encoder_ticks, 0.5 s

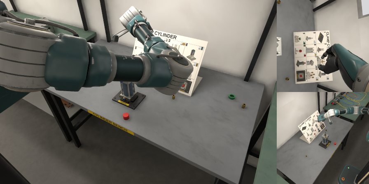R joints 58 30 -66 92 27 -65 7, 662 -64 300, 36 -38 -85, 73 68 0, 11, tips 15 28 124, 16 65 126, 6 43 74, -10 40 66, -21 39 60. Torso joints 899. Base. Camera -78 -488 771, 61 42 -67, 52 -85 -6
2708,2388,1298,3095,2355,1310,2125,11,15,28,124,16,65,126,6,43,74,-10,40,66,-21,39,60,899,0,0,2048

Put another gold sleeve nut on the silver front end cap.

2708,2388,1298,3100,2353,1305,2128,11,15,28,124,15,66,125,6,43,73,-10,40,66,-21,39,60,899,98,-70,2047
